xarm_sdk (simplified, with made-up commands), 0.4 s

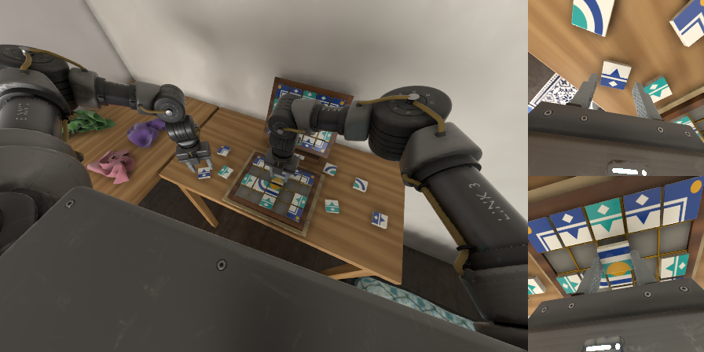R 479 86 835, 0 -1 -100, -8 -100 1, 47. L 422 394 827, 0 0 -100, 50 -86 0, 58. Base. Camera 116 24 1410, 51 17 -85, 33 -95 0
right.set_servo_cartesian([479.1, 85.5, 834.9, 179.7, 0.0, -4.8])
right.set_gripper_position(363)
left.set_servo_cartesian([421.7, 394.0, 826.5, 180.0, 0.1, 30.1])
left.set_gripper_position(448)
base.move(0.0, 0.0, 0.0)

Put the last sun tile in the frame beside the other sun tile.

right.set_servo_cartesian([481.5, 87.4, 830.8, 179.8, -0.3, -5.8])
right.set_gripper_position(317)
left.set_servo_cartesian([421.4, 396.4, 823.8, 179.8, 0.1, 29.6])
